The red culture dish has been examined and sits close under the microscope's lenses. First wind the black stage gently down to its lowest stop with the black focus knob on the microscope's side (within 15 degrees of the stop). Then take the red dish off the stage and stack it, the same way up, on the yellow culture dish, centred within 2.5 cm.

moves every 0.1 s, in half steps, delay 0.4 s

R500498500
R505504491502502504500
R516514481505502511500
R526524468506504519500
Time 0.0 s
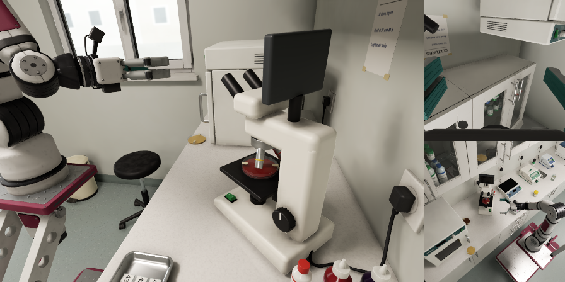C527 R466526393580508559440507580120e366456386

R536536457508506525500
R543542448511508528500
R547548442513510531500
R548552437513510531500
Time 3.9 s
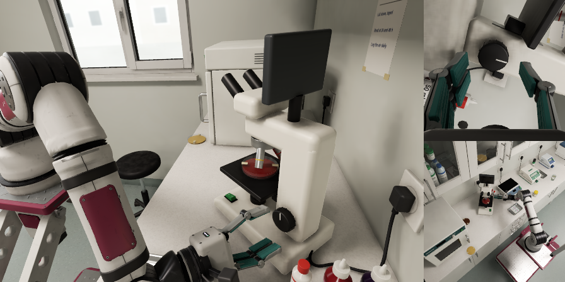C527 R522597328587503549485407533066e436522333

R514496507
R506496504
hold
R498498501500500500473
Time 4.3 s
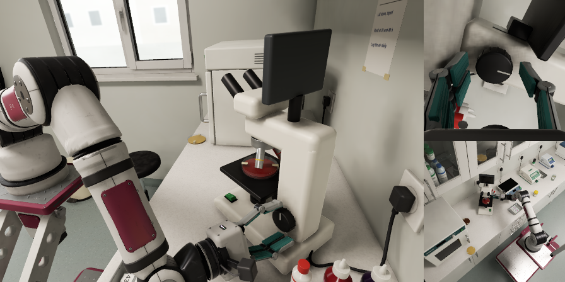C527 R530598332587503549485407533066e439524336

hold
hold
hold
R498498501497500499500
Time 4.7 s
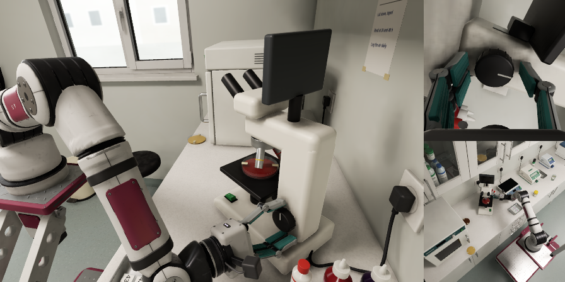C527 R531598333587503549485407533066e439524337

R498498501487500495500
R498498501475500486500
R498498501464500480500
R498498501453498476500
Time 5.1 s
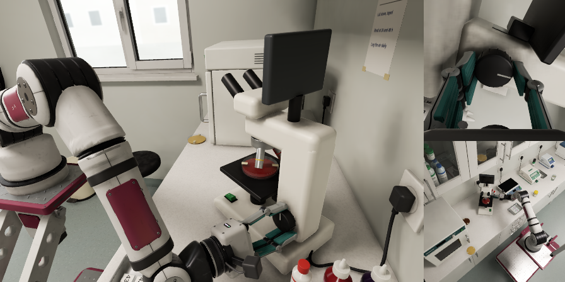C527 R532598333587503549484407533047e439525337

R498498501443498472500e510498520
R498498501438500469500
R497498499437502468500
R497498499437502468500
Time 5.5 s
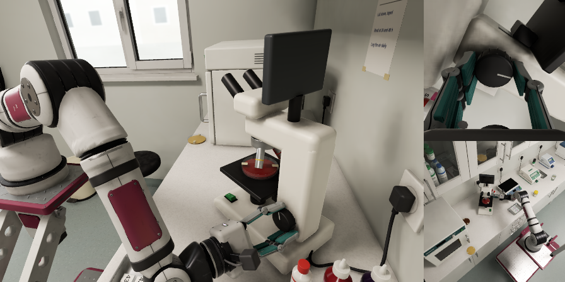C527 R532598333587501549472419551047e440525337

R497498499435502468500
R499498498435504468500
R499498498436504466500
R499498498436502466500e514502523
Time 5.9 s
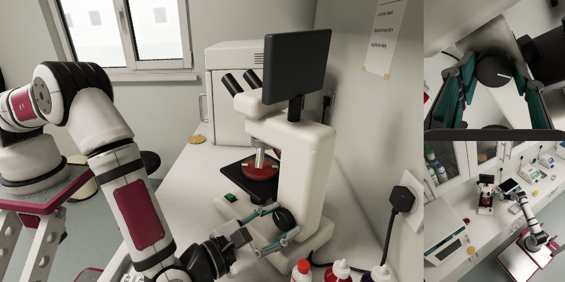C527 R532598333586501550455458579047e442526340

R499498498436502466500
R499498498438502465500
R499498498438500465500
R499498498439500467500
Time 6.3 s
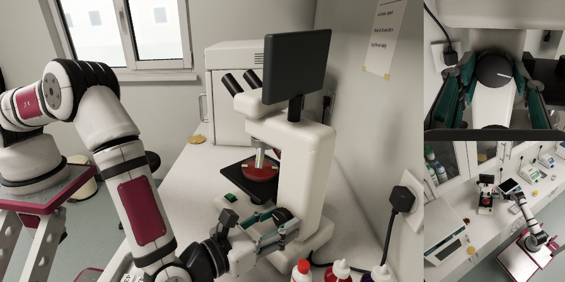C527 R531598333586502550450512586047e444526343

R499498498447500472500
R498496496456498477500
R498496496467498483500
R498496496476500488500e507504512
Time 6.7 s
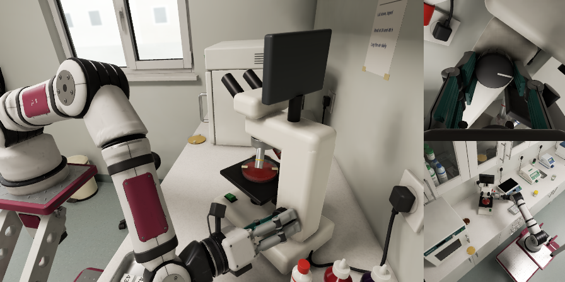C527 R531598333587503549460561568047e446527347

R498496496487500495500
hold
hold
R499496498
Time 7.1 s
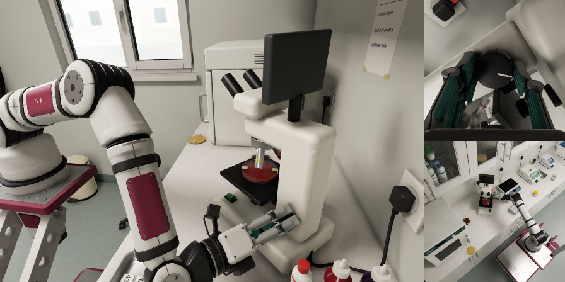C527 R531598333587502549472584546047e448528350

R498496501497502499513
hold
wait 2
R497494499498500501500
R489494494496500506500
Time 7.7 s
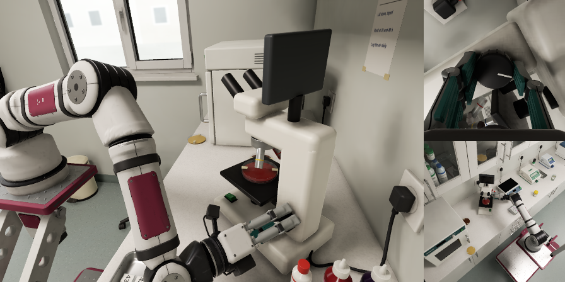C527 R531598333587503549473586544049e449529351

R478496489492500512500
R469498482484500519500
R463496478479500522500
R460494482473500518500
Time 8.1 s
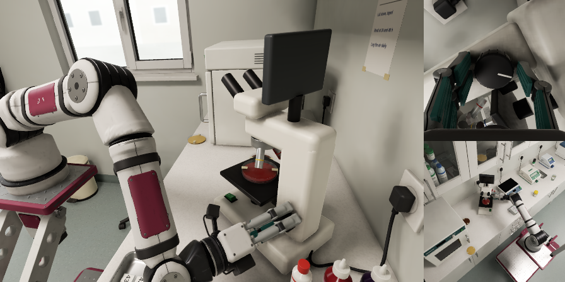C527 R531598333587503549473586543060e449528351

R461492488467498514500
R462488496464498513500
R460486503463500511500
R461484511463500511500
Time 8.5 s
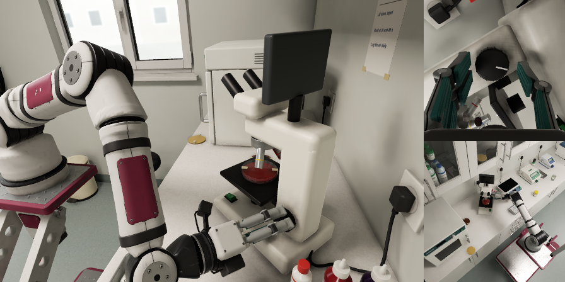C527 R525598330586519547462586534060e447521354

R466482516463500511500e491450567
R468480522463500511500e489452574
R470478527463498511504
R472478531463498511500
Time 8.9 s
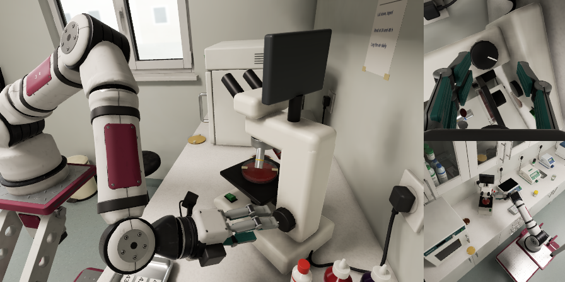C527 R517596328583539540454588510060e445510362

R473478535464500508508
R475478540464500508500
R478478541463500509506
R481478544463500511500
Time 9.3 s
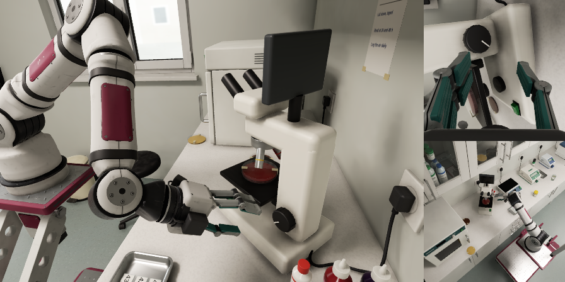C527 R510593333579554527447584486062e443499377

R485480547463500511506
R491480551463502509500
R493480552463502509506
R497480555463500509500
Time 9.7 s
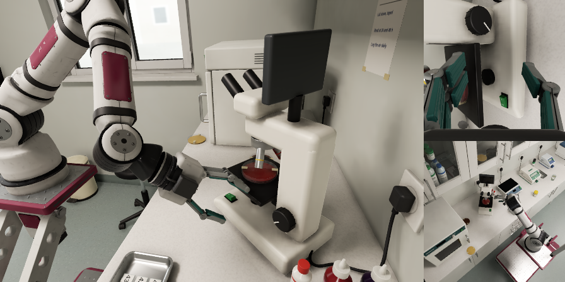C527 R505588341576565511442573464076e436489395

R502482558464500506507
R507484560464502506500
R512484562462502507507
R519486561463502504500
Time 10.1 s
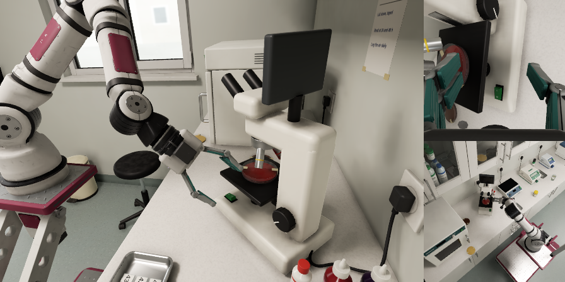C527 R502585351570570492437556446088e426484414

R524488564462504503500
R527488560466504501500
R527488556470504500500
R523492540478504498500
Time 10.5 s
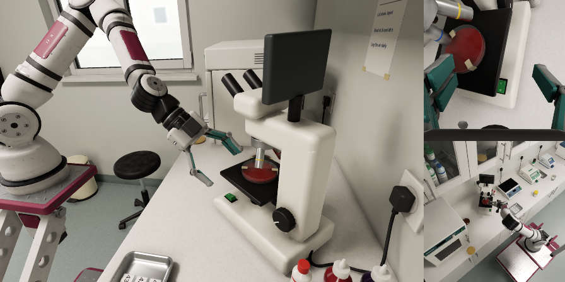C527 R503582362567570474435538434098e417486435

R518496527485502500500
R509496511491500499500
hold
hold
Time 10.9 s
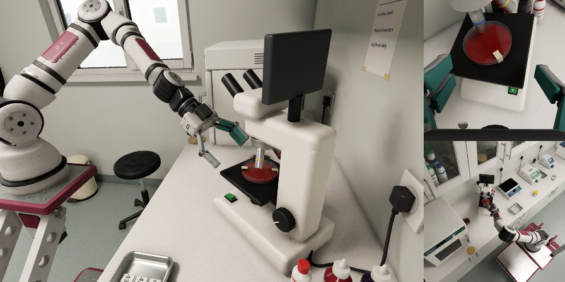C527 R509579377564560453432516428102e411496452

hold
hold
hold
R499498498
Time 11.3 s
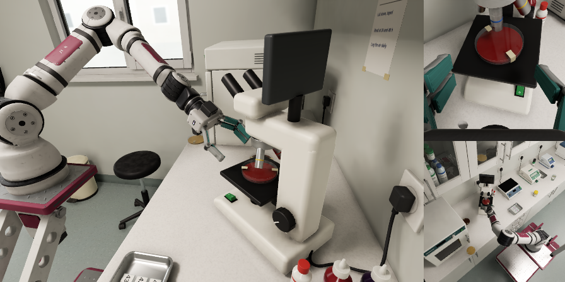C527 R512579380564556448432511428102e410500456

R498498496
hold
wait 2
R513506484
R528514467
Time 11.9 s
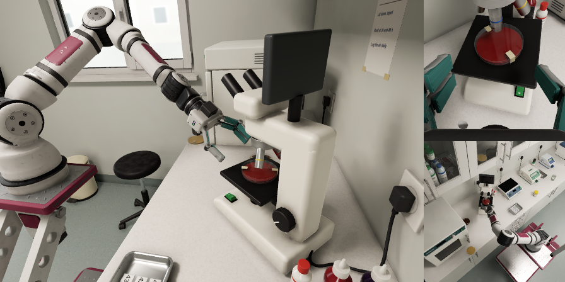C527 R512579380564556448432511427102e411500456

R538518456
R541518453
R540516455
R537512463
R528506469
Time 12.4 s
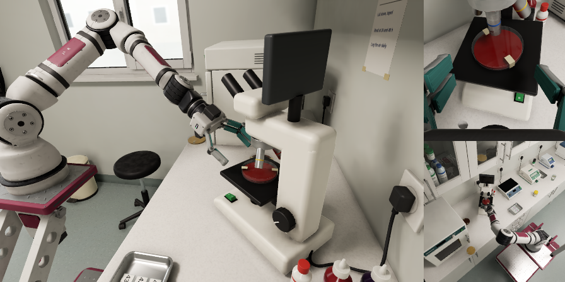C527 R514580378564556448432511428102e415502455

R521502476
R511500489
hold
R497496499
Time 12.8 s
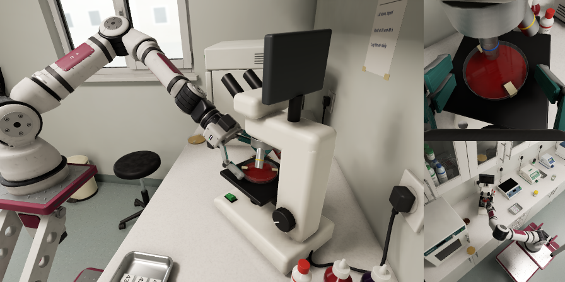C527 R524585367564557448432511428102e426508449

R497496499500500500476
hold
hold
R497496499
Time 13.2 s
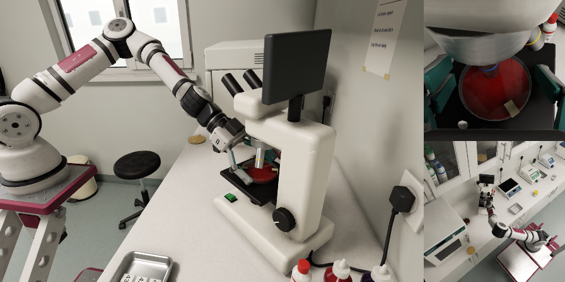C527 R527586364564557448432511428102e429509446

hold
hold
hold
hold
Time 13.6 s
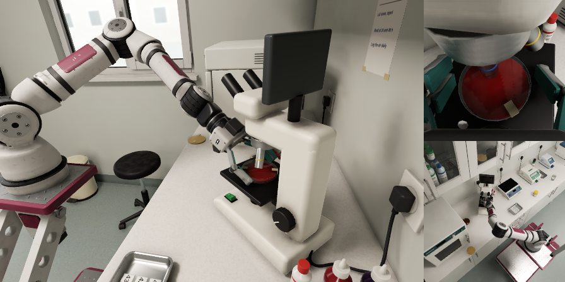C527 R527586364564557448432511428102e429509446

R498496501
R490486506
R481478517
R468478528
R459484536e460480525
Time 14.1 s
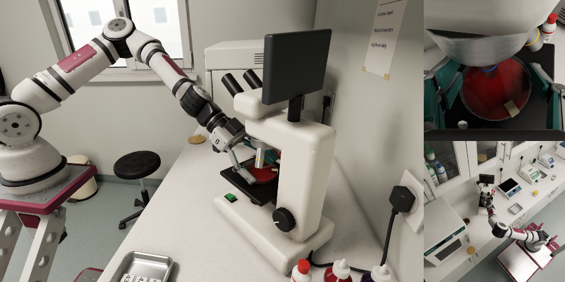C527 R527586364564557448432511428086e429509446

R456490540
R459492536
R466494529
R475494519
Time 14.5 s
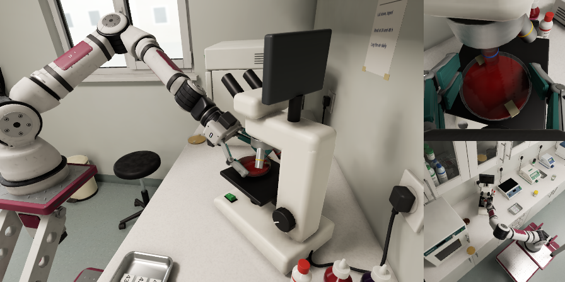C527 R522582369564557449432511427086e424506448

R487496510
hold
hold
hold
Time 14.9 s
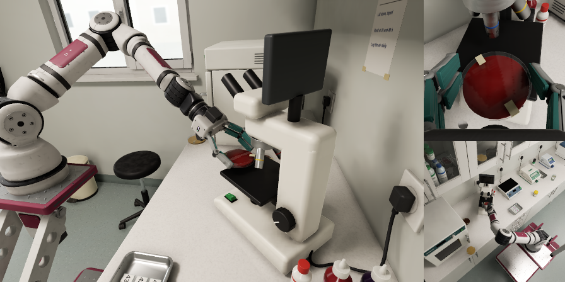C527 R514581376564556448432511427086e415504455

R486498514500494500500
R474500532500488500500
R459504553500484500500
R449510566500484500500e436530559
R441514578500484500500e424528557
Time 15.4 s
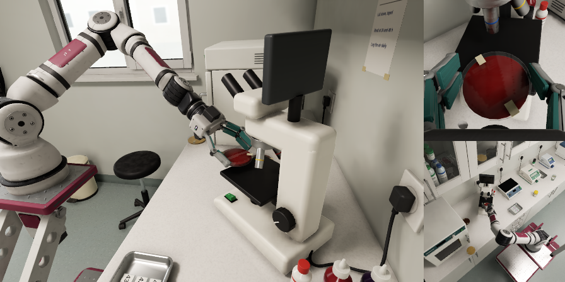C527 R513581377564557448432511428086e414503456

R439516583500486500500e415526552
R439518583500486500500e413522546
R439520583500488500500e410520539
R440522585500488500500e409518531
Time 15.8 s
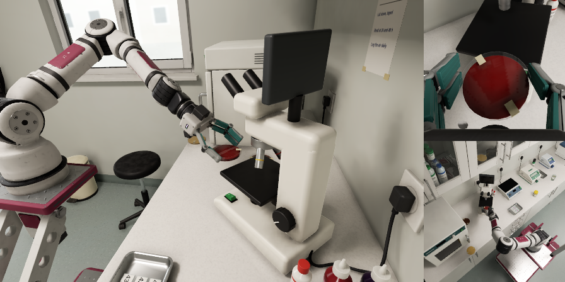C527 R505583388569557456440511421086e404508466

R439522583500490500500e408516525
R440526585500490500500e406524524
R444526584501490502500e409524516
R445526583501490502500e414516507
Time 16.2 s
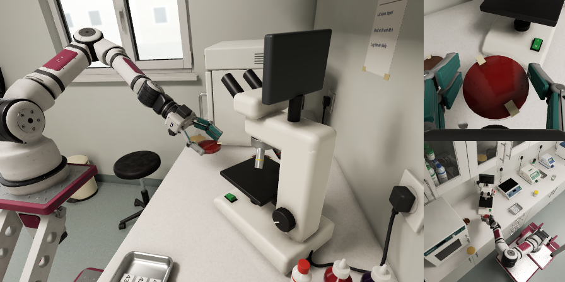C527 R492587406574556463449511415086e384514477

R445528583500490500500e416514502
R448532588500490500500e424512499
R454530588500492500500
R462532591501490502500
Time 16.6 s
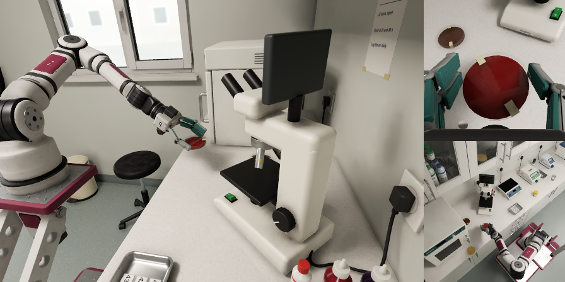C527 R479593425577556469456511411086e363519482

R469532593501490502500
R483532596501490502500
R496532601502490499500
R516526597502492499500
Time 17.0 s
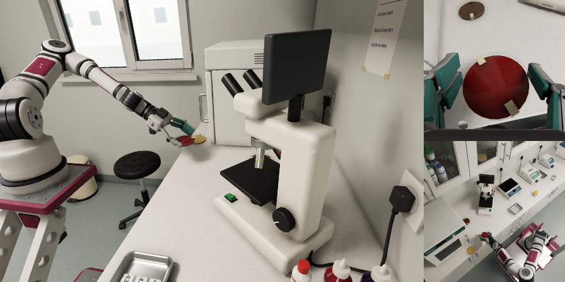C527 R468600444579556474462511408086e347521482

R531522591501492502500
R542514580501494502500
R542508565502494499500
R535504548
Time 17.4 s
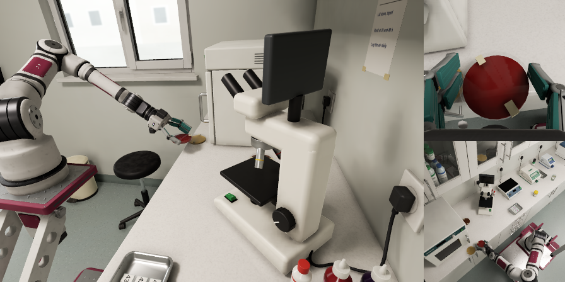C527 R464607465580556480469511406086e343522481

R524502531
R512498514500498500500
R503496503
hold
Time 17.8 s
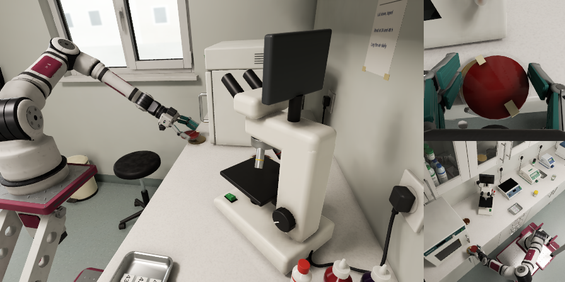C527 R472612483581556484473511404086e355521482

hold
R504508494
R505520491
R504522494
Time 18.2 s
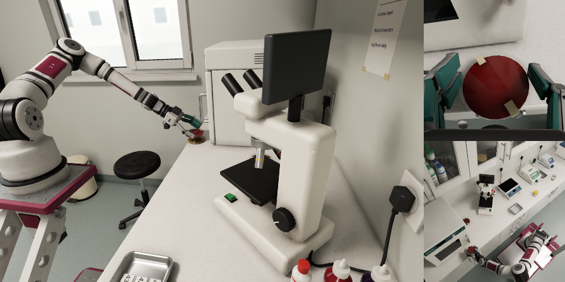C527 R475612488581556485474511404086e359521483

R501514497
R499506498
hold
hold
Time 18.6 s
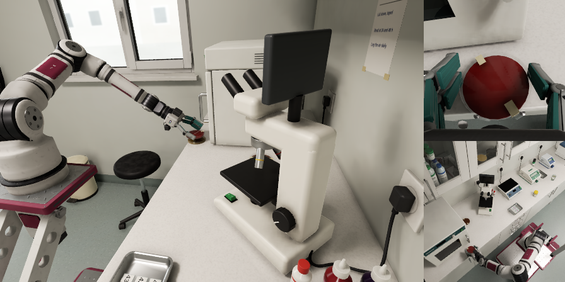C527 R476614487581556485474511404086e359524483

R500498500500500500520
hold
hold
R501496497
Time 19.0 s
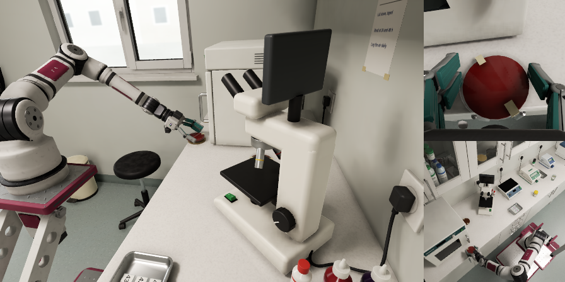C527 R476617487581556485474511404086e359526484

R499494498
R491480499
R482464503
R474446506
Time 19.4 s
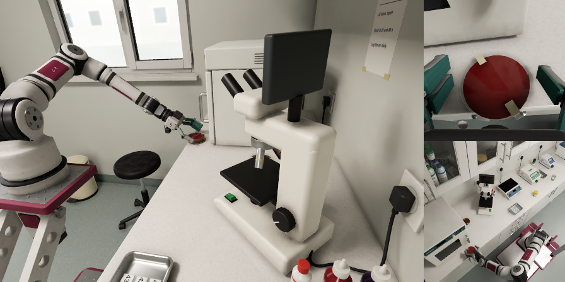C527 R476617487581556485474511404106e359526484

R468436507e479436474
R468432507e480438472
R470438506e482442471
R478452505e486454476
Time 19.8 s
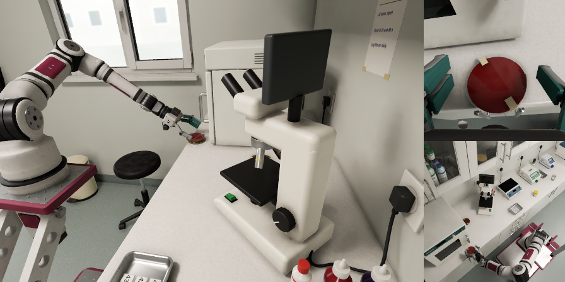C527 R474613488581556485474511404106e358522483

R484468504
R493482499
R497492499
hold
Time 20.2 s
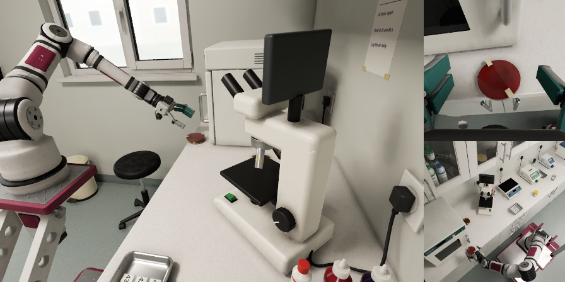C527 R466599489581556485475511404106e354509477

hold
hold
hold
hold
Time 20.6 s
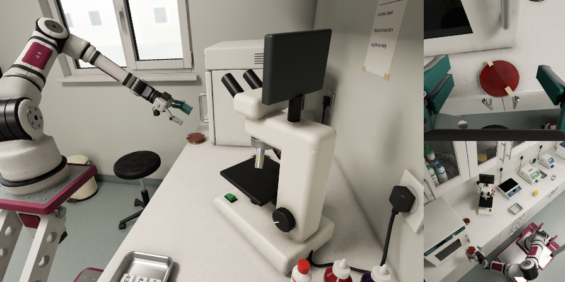C527 R465596490581556485474511404106e353504474

hold
hold
hold
hold
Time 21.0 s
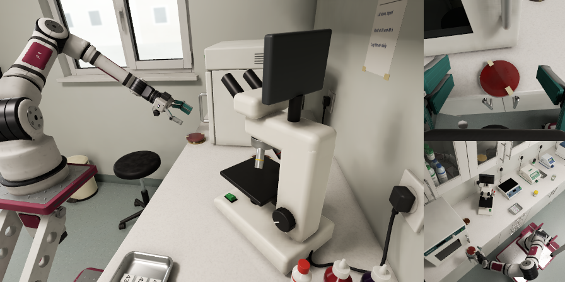C527 R465596490581556485474511404106e353504474

hold
hold
hold
hold
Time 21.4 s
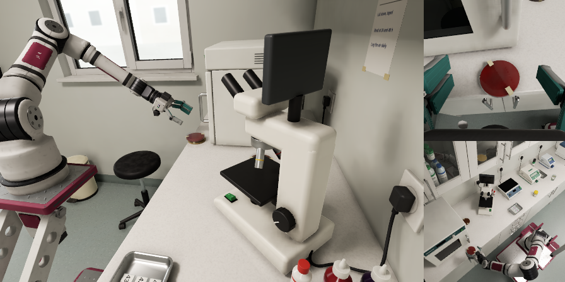C527 R465596490581556485474511404106e353505474

done
